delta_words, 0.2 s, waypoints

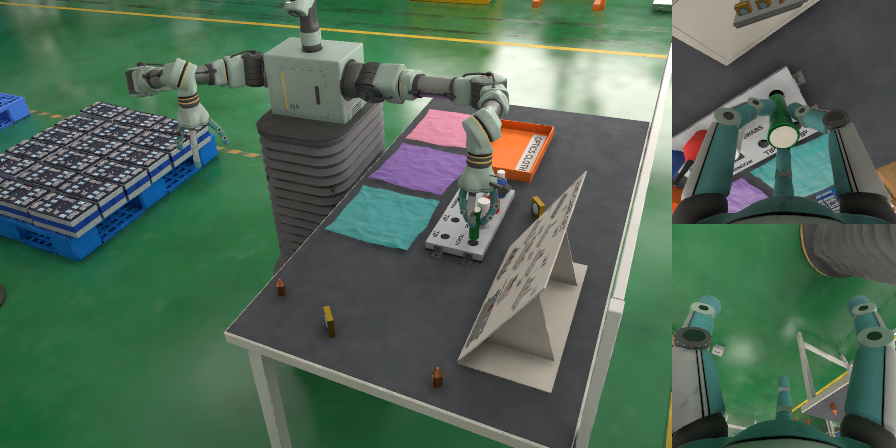R -481 824 1590, 0 100 0, 89 0 -45, 142, tips 0 -82 147, 71 41 147, -71 41 147. L 269 887 1218, -5 99 -15, -46 -16 -87, 20, tips 0 13 146, 17 -9 146, -18 -11 146. Base. Camera 990, -5 58 81, 100 9 0

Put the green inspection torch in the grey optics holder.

R right 0 tipaway 0 L left 2 down 9 tipaway 0 close 15t500492496i485508492m514507493 B500500500
